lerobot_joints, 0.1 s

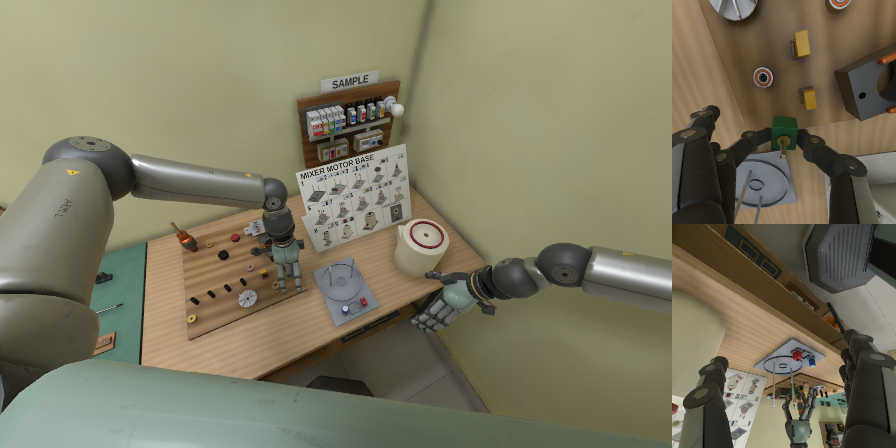R joints 92 70 -124 125 -37 -4 -29, 400 -207 947, 11 46 -88, -97 25 1, 126, tips 0 -75 145, 23 74 147, 0 74 147, -23 74 146. L joints 89 35 -119 100 -61 -5 -11, 482 195 889, -2 0 -100, 97 26 -2, 22, tips 0 21 145, 23 -78 145, 0 -19 146, -23 -83 143. Torso joints 851. Base. Head 7 51. Camera 131 8 1572, 62 7 -78, 11 -99 0
{"right_j1.pos": 92.4, "right_j2.pos": 69.6, "right_j3.pos": -124.4, "right_j4.pos": 125.4, "right_j5.pos": -36.8, "right_j6.pos": -4.3, "right_j7.pos": -29.0, "right_grip.pos": 100, "right_thumb_x.pos": 0.0, "right_thumb_y.pos": -75.5, "right_thumb_z.pos": 144.7, "right_index_x.pos": 23.0, "right_index_y.pos": 73.9, "right_index_z.pos": 146.6, "right_middle_x.pos": 0.0, "right_middle_y.pos": 73.7, "right_middle_z.pos": 146.6, "right_ring_x.pos": -23.0, "right_ring_y.pos": 74.1, "right_ring_z.pos": 146.3, "left_j1.pos": 88.6, "left_j2.pos": 34.6, "left_j3.pos": -119.4, "left_j4.pos": 99.9, "left_j5.pos": -60.9, "left_j6.pos": -5.1, "left_j7.pos": -11.1, "left_grip.pos": 18, "left_thumb_x.pos": 0.0, "left_thumb_y.pos": 20.8, "left_thumb_z.pos": 144.6, "left_index_x.pos": 23.0, "left_index_y.pos": -78.2, "left_index_z.pos": 145.0, "left_middle_x.pos": 0.0, "left_middle_y.pos": -19.0, "left_middle_z.pos": 146.0, "left_ring_x.pos": -23.0, "left_ring_y.pos": -82.7, "left_ring_z.pos": 142.9, "t1.pos": 850.8, "forward.pos": 0.0, "left.pos": 0.0, "turn_left.pos": 0.0, "pan.pos": 6.6, "tilt.pos": 51.0}

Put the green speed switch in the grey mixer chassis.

{"right_j1.pos": 92.4, "right_j2.pos": 69.6, "right_j3.pos": -124.4, "right_j4.pos": 125.4, "right_j5.pos": -36.7, "right_j6.pos": -4.3, "right_j7.pos": -29.1, "right_grip.pos": 100, "right_thumb_x.pos": 0.0, "right_thumb_y.pos": -75.9, "right_thumb_z.pos": 144.5, "right_index_x.pos": 23.0, "right_index_y.pos": 74.4, "right_index_z.pos": 146.7, "right_middle_x.pos": 0.0, "right_middle_y.pos": 74.5, "right_middle_z.pos": 146.3, "right_ring_x.pos": -23.0, "right_ring_y.pos": 73.6, "right_ring_z.pos": 146.2, "left_j1.pos": 89.3, "left_j2.pos": 35.0, "left_j3.pos": -119.1, "left_j4.pos": 100.7, "left_j5.pos": -61.6, "left_j6.pos": -4.7, "left_j7.pos": -10.7, "left_grip.pos": 6, "left_thumb_x.pos": 0.0, "left_thumb_y.pos": 5.7, "left_thumb_z.pos": 139.1, "left_index_x.pos": 23.0, "left_index_y.pos": -77.4, "left_index_z.pos": 145.5, "left_middle_x.pos": 0.0, "left_middle_y.pos": 4.8, "left_middle_z.pos": 136.1, "left_ring_x.pos": -23.0, "left_ring_y.pos": -78.2, "left_ring_z.pos": 144.6, "t1.pos": 850.8, "forward.pos": 0.0, "left.pos": 0.0, "turn_left.pos": 0.0, "pan.pos": 6.6, "tilt.pos": 51.0}
